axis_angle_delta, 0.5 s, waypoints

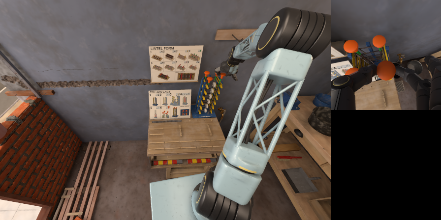R 840 -408 508, 53 -21 -82, -37 -93 0, 36, tips 0 -30 175, 30 95 176, 0 29 177, -30 102 174. Base. Camera 19 190 1079, 67 -11 -74, -16 -99 0

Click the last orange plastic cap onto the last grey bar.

position: 0.8 -0.2 -2.4; rotation: -0.99 0.03 -0.10 0.2; gripper: 2.1; thumb: 0.0 3.2 -1.3; index: 0.0 0.0 0.0; middle: 0.0 -4.7 -2.4; ring: 0.0 0.5 -0.3
base: 0.0 0.0 0.0
